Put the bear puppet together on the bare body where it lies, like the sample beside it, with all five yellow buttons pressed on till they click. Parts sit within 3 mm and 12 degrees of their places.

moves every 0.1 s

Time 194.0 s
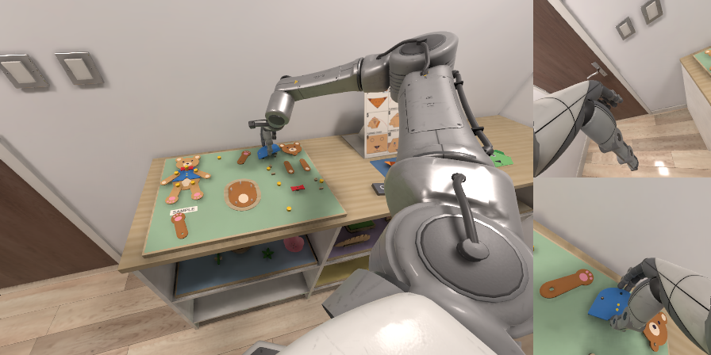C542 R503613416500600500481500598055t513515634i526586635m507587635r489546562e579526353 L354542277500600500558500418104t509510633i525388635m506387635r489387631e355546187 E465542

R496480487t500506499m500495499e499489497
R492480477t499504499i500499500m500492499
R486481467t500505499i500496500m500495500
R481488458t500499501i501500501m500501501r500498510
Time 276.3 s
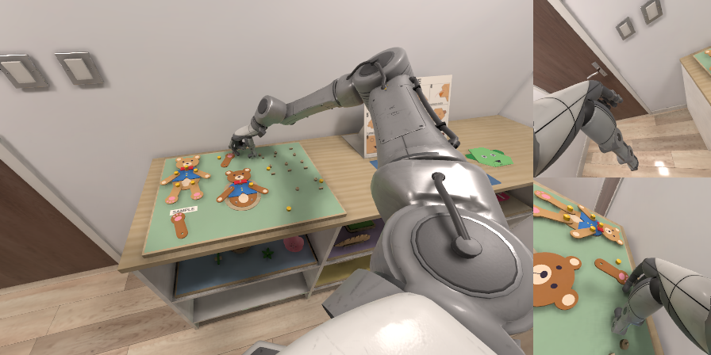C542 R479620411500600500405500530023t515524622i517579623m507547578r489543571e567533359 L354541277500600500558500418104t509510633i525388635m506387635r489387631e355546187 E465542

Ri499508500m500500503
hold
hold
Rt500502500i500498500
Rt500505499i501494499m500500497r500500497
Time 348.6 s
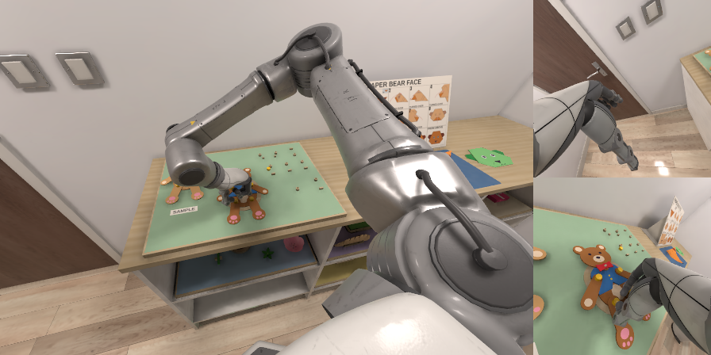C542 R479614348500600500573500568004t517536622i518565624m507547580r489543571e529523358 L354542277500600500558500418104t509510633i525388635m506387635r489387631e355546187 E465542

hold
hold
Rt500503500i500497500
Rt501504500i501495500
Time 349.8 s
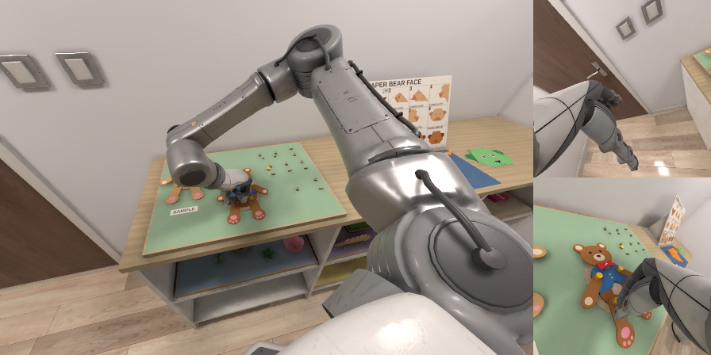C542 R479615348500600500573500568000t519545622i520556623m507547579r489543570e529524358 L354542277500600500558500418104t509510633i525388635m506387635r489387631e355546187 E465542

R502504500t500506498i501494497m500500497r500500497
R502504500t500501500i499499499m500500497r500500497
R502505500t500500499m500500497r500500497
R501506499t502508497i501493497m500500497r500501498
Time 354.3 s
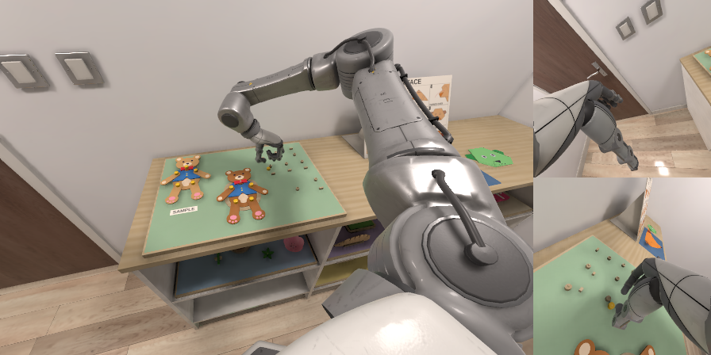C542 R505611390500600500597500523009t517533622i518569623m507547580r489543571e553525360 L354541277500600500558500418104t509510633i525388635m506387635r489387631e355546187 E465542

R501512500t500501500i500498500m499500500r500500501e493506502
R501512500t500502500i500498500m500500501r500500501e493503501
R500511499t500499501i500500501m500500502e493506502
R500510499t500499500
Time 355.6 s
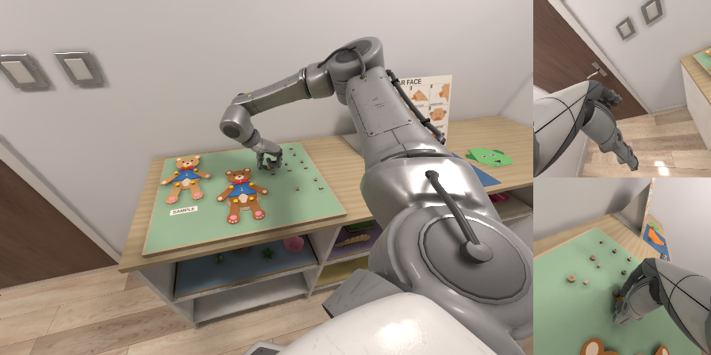C542 R505618390500600500597500523001t518538622i519563624m507547580r489543571e551529361 L354541277500600500558500418104t509510633i525388635m506387635r489387631e355546187 E465542

Rt500501500i500499499
Rt500503499i501496498m500500499r500500499
Rt500504498i501495497m500500496r500500497
Rt500505498r500500497
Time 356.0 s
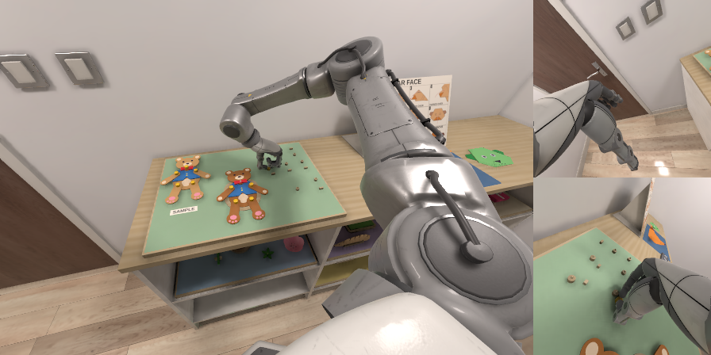C542 R505618390500600500597500523000t518538622i519561624m507547578r489543570e551529361 L354542277500600500558500418104t509510633i525388635m506387635r489387631e355546187 E465542

Rt500505498m500500497r500500497
Rm500500497r500500497
Rm500500497r500500497
hold
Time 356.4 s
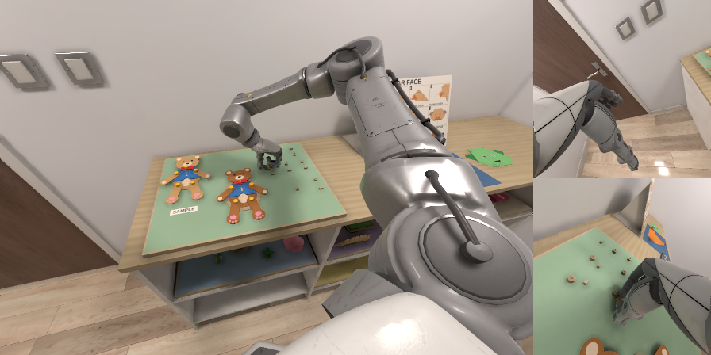C542 R505618390500600500597500523000t518538622i519561624m507547574r489543565e551529361 L354542277500600500558500418104t509510633i525388635m506387635r489387631e355546187 E465542

Rm500500497r500501498
R501496500
R501492500
R501487499m500501499r500501499
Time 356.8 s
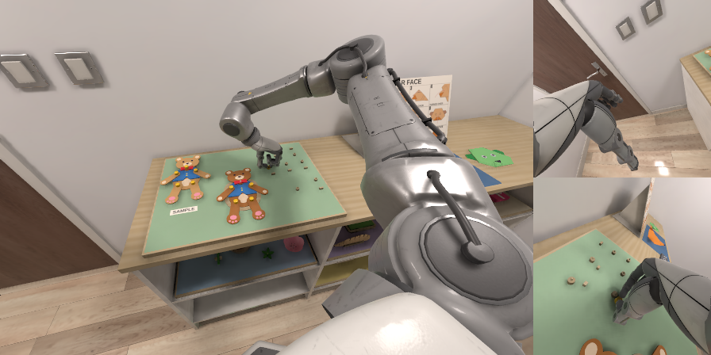C542 R505616390500600500597500523000t518539622i519561624m507547571r489544564e552528360 L354542277500600500558500418104t509510633i525388635m506387635r489387631e355546187 E465542

R500483498
R497478496500498500500
R491475492500497500500
R482477484500494500500
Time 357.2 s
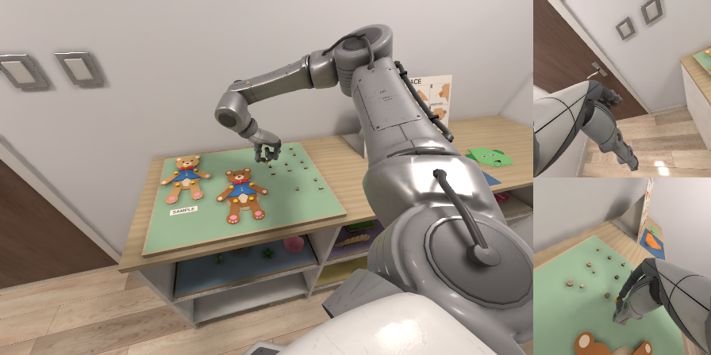C542 R502607388500600500597500526000t518539622i519561624m507548570r489545563e552524359 L354541277500600500558500418104t509510633i525388635m506387635r489387631e355546187 E465542

R471483475500491500500
R463491469500488500500
R461497467500487500500
R466504471500489500500
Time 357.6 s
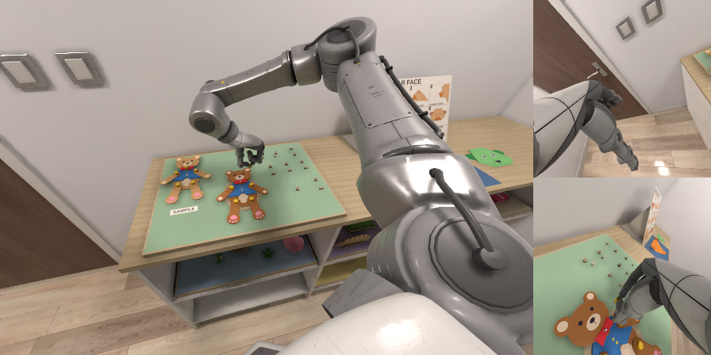C542 R487604376500600500591500542000t518539622i519561624m507548570r489545563e543521359 L354542277500600500558500418104t509510633i525388635m506387635r489387631e355546187 E465542

R474508477500492500500e472502499
R484511486500495500500
R492511492
R498507497
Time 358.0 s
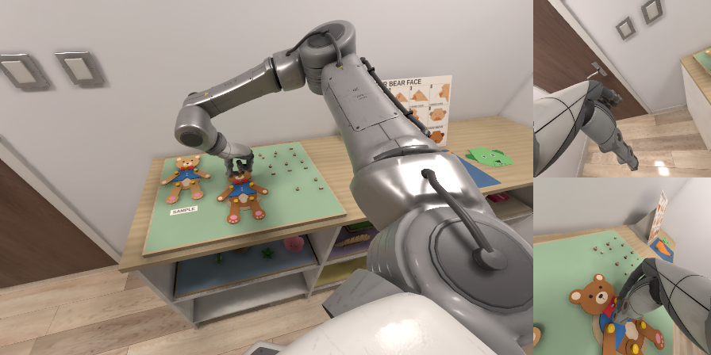C542 R480609370501600501588499548000t518539622i519561624m507548570r489545563e535522359 L354542277500600500558500418104t509510633i525388635m506387635r489387631e355546187 E465542

R500502499
hold
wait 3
R502500500
hold
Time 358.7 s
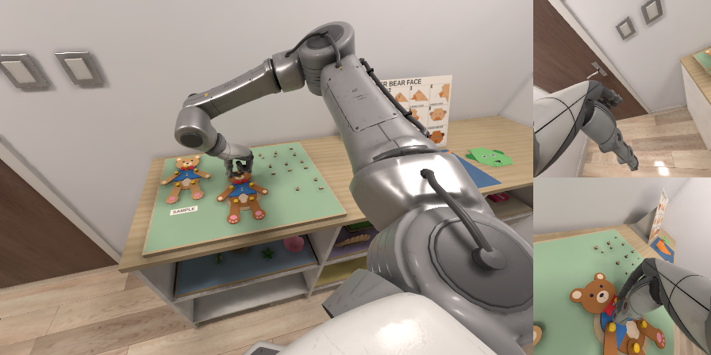C542 R480609370500600500588500547000t518539622i519561624m507548570r489545563e534523359 L354542277500600500558500418104t509510633i525388635m506387635r489387631e355546187 E465542

R502499500
R502499500
Rt500505498i500497499
hold
hold
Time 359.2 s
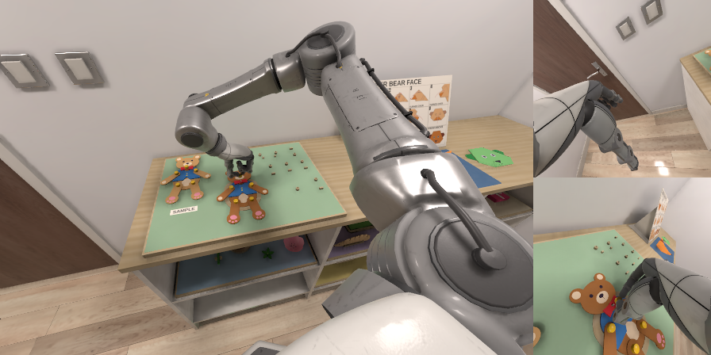C542 R481609370500600500588500547000t518539622i519561624m507548570r489545563e534523359 L354541277500600500558500418104t509510633i525388635m506387635r489387631e355546187 E465542

hold
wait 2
R501503499
R501507499
R501509499499499501500
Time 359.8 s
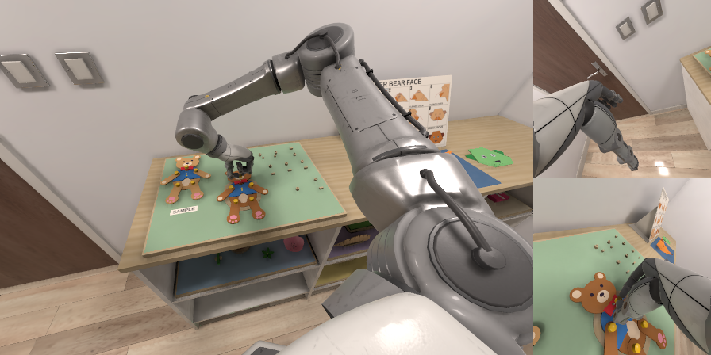C542 R481611370500600500588500547000t518539622i519561624m507548570r489545563e534524359 L354541277500600500558500418104t509510633i525388635m506387635r489387631e355546187 E465542

R502508499
R502507499500500500500
R501506499
hold
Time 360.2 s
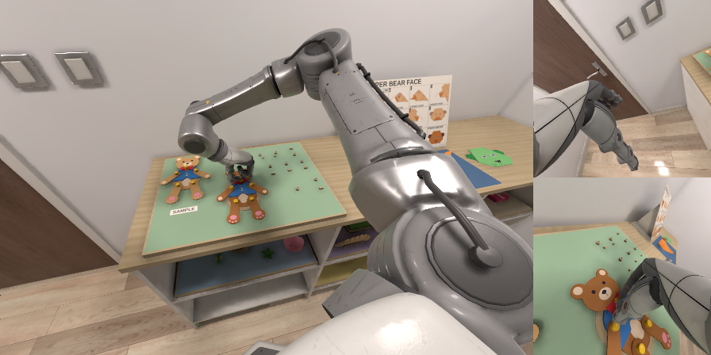C542 R481614370500600500588500548000t518539622i519561624m507548570r489545563e534525359 L354541277500600500558500418104t509510633i525388635m506387635r489387631e355546187 E465542

R501501500
hold
Rt500504498i501496498
Rt500504498
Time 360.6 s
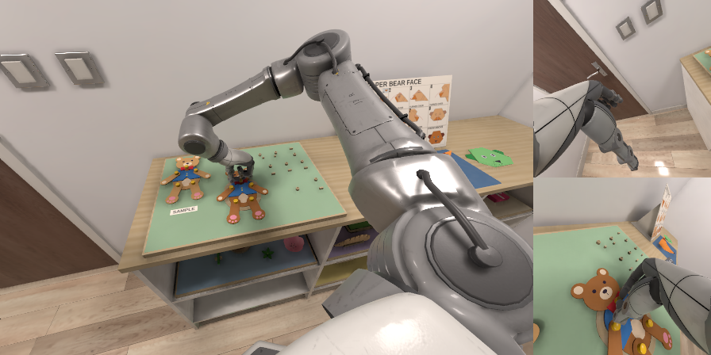C542 R481614370500600500588500548000t518539622i519561624m507548570r489545563e534526359 L354541277500600500558500418104t509510633i525388635m506387635r489387631e355546187 E465542

Rt500504498
Rt499503499i500497499
Rt500501500i500499500
Rt500499500i500501500
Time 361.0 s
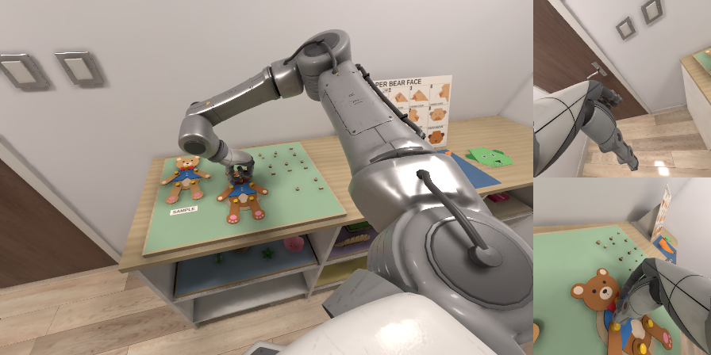C542 R481614370500600500588500548000t518539622i519561624m507548570r489545563e534526359 L354542277500600500558500418104t509510633i525388635m506387635r489387631e355546187 E465542

hold
Rt500499500i500502500
Rt499497500i499504500m500499503r500499502
Rt499495501i499505500m500499506r500499505
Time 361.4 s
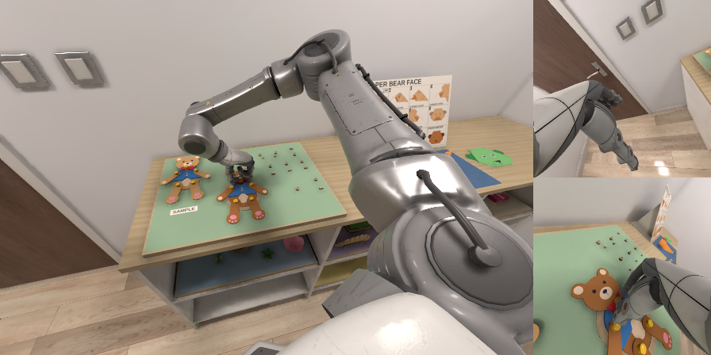C542 R481614370500600500588500548002t518537622i519564624m507548571r489545564e534526359 L354542277500600500558500418104t509510633i525388635m506387635r489387631e355546187 E465542

Rt499497501m500500506r500499506
Rt500498500m500500502r500499505
Rm500500502
R501499499m500500502r500500502
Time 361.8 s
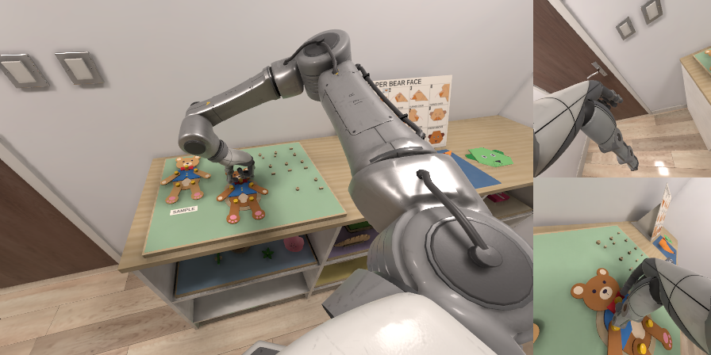C542 R481614370500600500588500548007t517534622i518568624m507547577r489543570e534526359 L354541277500600500558500418104t509510633i525388635m506387635r489387631e355546187 E465542

R501496499
R501493499m500500502
R502492499m500500502
R502493499
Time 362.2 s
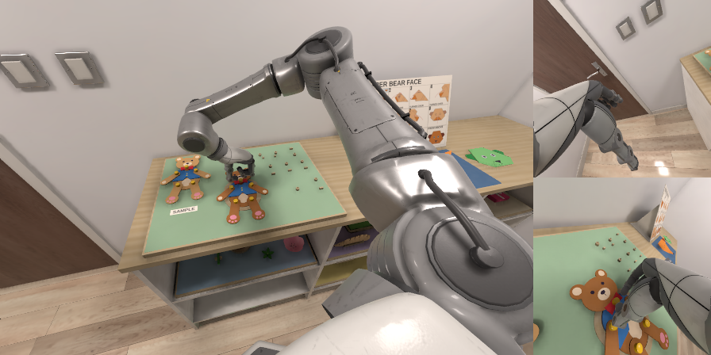C542 R481612370500600500588500548007t517534622i518568624m507547579r489544571e534525359 L354541277500600500558500418104t509510633i525388635m506387635r489387631e355546187 E465542

R502495499
hold
hold
Rt500501501i500498500
Rt501504501i501494500
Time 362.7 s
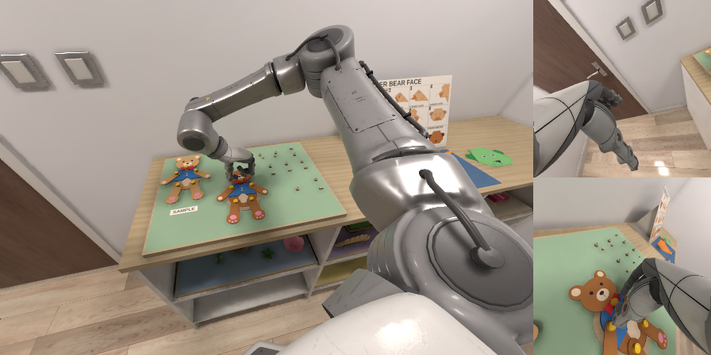C542 R481611370500600500588500548007t517534622i518567624m507547580r489544571e535524359 L354542277500600500558500418104t509510633i525388635m506387635r489387631e355546187 E465542

Rt501505500
Rt501506500i501494500
Rt501506500i501494500
Rt501505500i501494500
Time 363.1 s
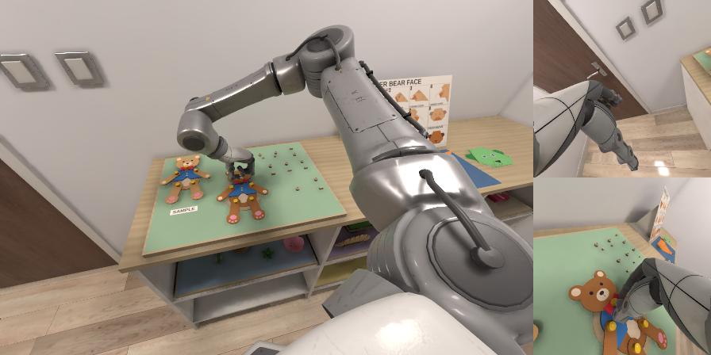C542 R481611370500600500588500548000t518542623i520559624m507547580r489544571e535524359 L354541277500600500558500418104t509510633i525388635m506387635r489387631e355546187 E465542

Rt501506500
R501502499t501506498i501495497r500500499
R501505499t501512495i502488493m500500497r500500497
R501506500t501507497i501492496r500500497
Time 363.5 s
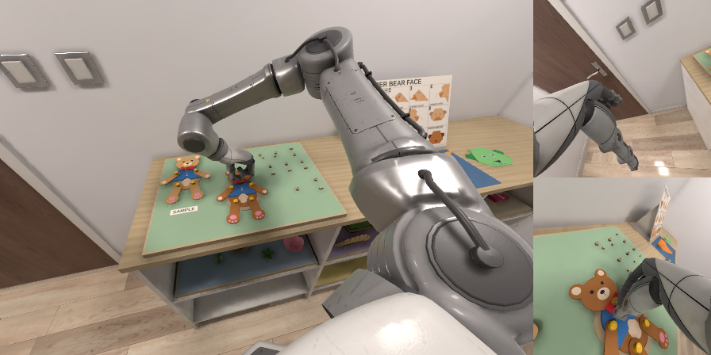C542 R481613370500600500588500548000t519545622i521556624m507547579r489544570e534525359 L354541277500600500558500418104t509510633i525388635m506387635r489387631e355546187 E465542

R501505500t500503499i499496498m500500496r500500497
R502504499i499497498m500500497r500500497
R502504499t500502499m500500497r500500497
R501505499i501498499r500501498
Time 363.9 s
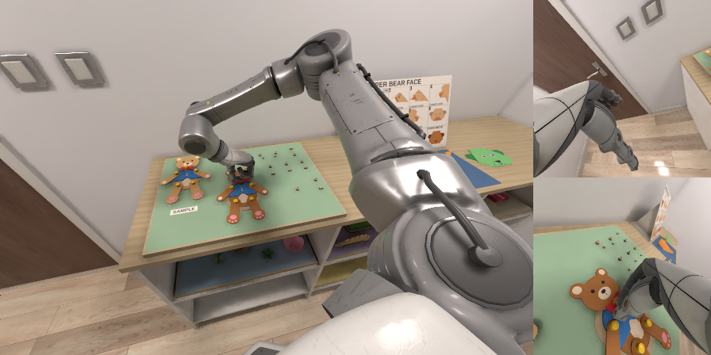C542 R481614370500600500588500548000t519544622i520556623m507547574r489544566e534526360 L354542277500600500558500418104t509510633i525388635m506387635r489387631e355546187 E465542

R501507500t502510496i502492496
R501508500t503517493i503485492m500500498r500501499
R502508500t504519491i503482489m500500497r500501498
R501510499t504519492m500500497r500501497
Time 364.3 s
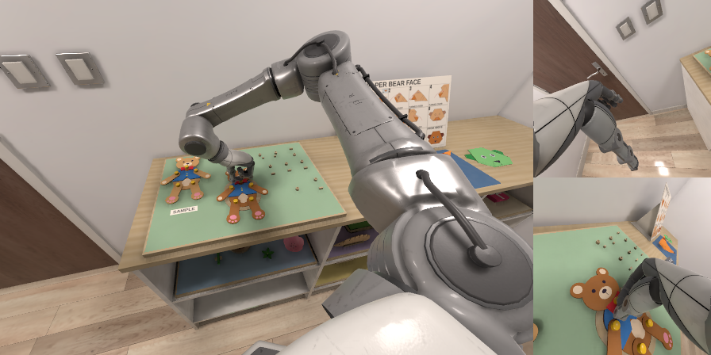C542 R481615370500600500588500548000t519545621i520555621m507547571r489545564e534526360 L354542277500600500558500418104t509510633i525388635m506387635r489387631e355546188 E465542

R502511499t502519492i503483491m500501497
Rt502519492r500501498
Rt502519493m500501498
Rt502519493r500501499
Rt502519493
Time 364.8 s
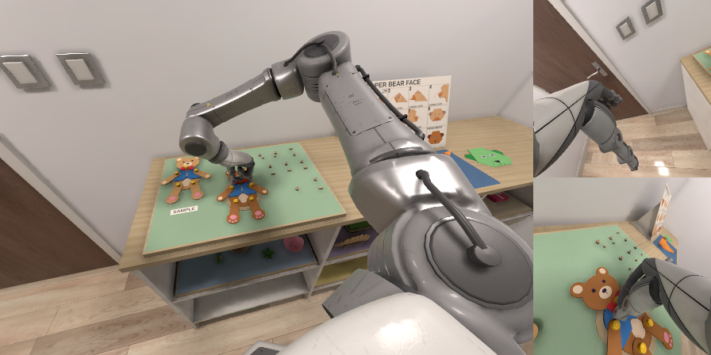C542 R481615371499600501588500548000t519545620i521554621m507549568r489547561e534526360 L354542277500600500558500418104t509510633i525388635m506387635r489387631e355546188 E465542

Rt502519493
R501507500t502519493
R502501500t502519493
R502493499t501513495i502489494m500500501r500499501
R501483499t498495500i499507500m500499506r500498505
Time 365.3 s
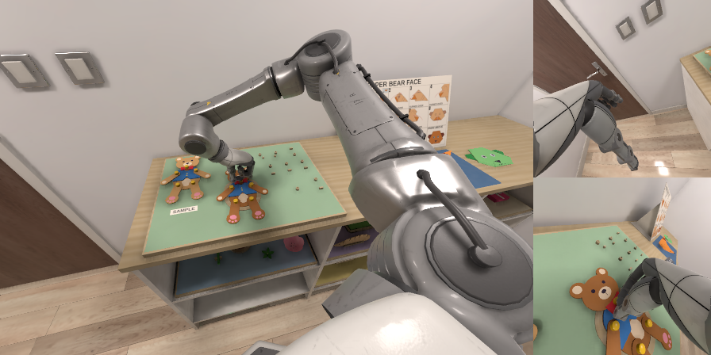C542 R481614370500600500588500548000t519545622i520554622m507549568r489547561e534526360 L354542277500600500558500418104t509510633i525388635m506387635r489387631e355546188 E465542

R501474499t496478501i497524502m499500507r500496508
R502469498501500500500t496474501i497527502m499499506r500497507
R507473498501500501500m500500503r500499506
R513480499m500499505
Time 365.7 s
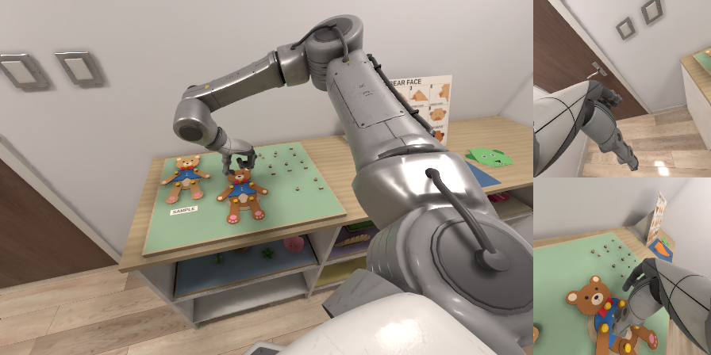C542 R482603370499600501588500548027t515521623i517581624m507547576r489543570e538519358 L354541277500600500558500418104t509510633i525388635m506387635r489387631e355545187 E465542

R522487500
R529490499
R540490497e535490496
R550488497e546490493
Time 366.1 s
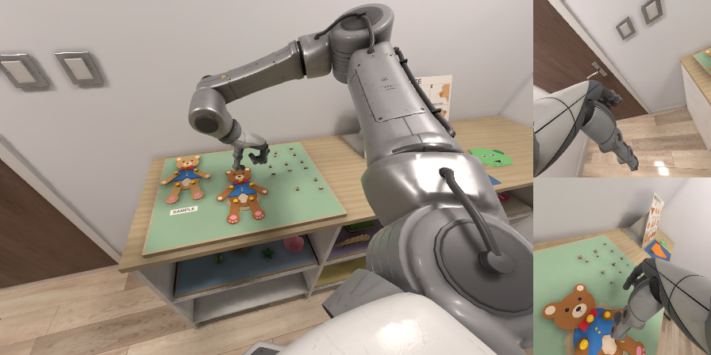C542 R493598369499600501588501548030t514518622i517583624m507547580r489543572e550515357 L354542277500600500558500418104t509510633i525388635m506387635r489387631e355546187 E465542

R556488497e551490489
R556488497499500499500e552494487
R549489497
R540491498
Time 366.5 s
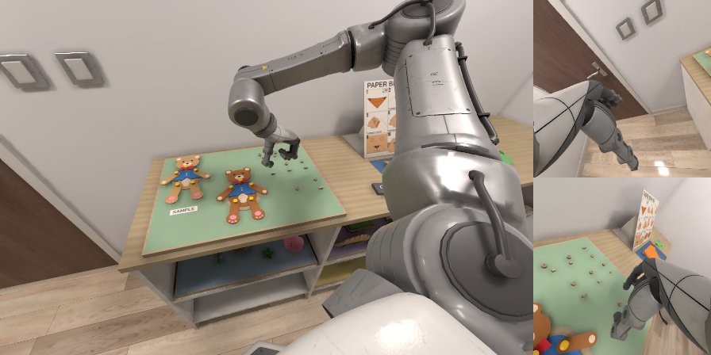C542 R515593368499600500588501548030t514518622i517583624m507547580r489543572e572512352 L354541277500600500558500418104t509510633i525388635m506387635r489387631e354546187 E465542

R530494499
R521495498
R511497498
hold
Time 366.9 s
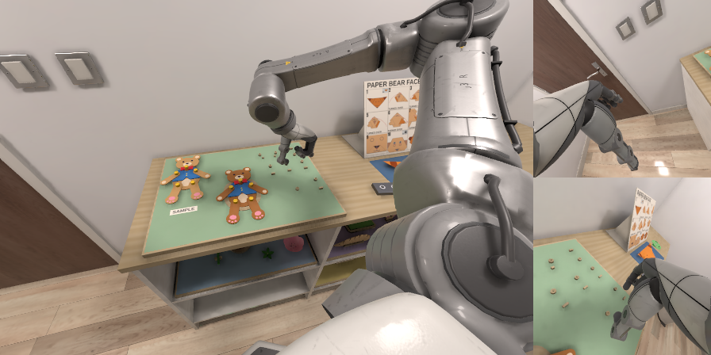C542 R524591368499600500588501548030t514518622i517583624m507547580r489543572e582512348 L354541277500600500558500418104t509510633i525388635m506387635r489387631e354546187 E465542

R501500500
hold
hold
hold
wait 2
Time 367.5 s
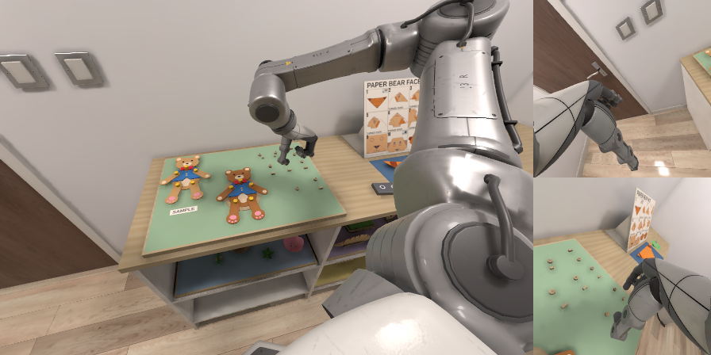C542 R525591368500600500588500548030t514518622i517583624m507547580r489543572e582512348 L354541277500600500558500418104t509510633i525388635m506387635r489387631e354546187 E465542

hold
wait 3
R493501500500495500500t501504500i500497499
R484503502500489500500t501505500i500495499
R472506504500481500500
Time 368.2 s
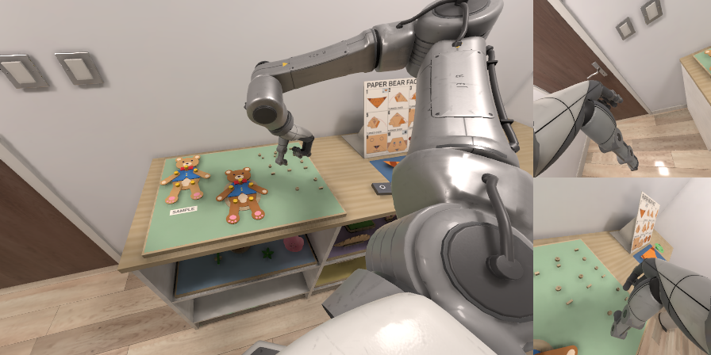C542 R521592368500600500584500554026t515521622i517580623m507547580r489543572e579512349 L354541277500600500558500418104t509510633i525388635m506387635r489387631e354546187 E465542

R461508505500474500500i500495500
R449511506501466500500i500495500e467499511
R441513508501460500500t500501500i500495500e465501511
R438514509500457501500t501504500i501495500e468503509
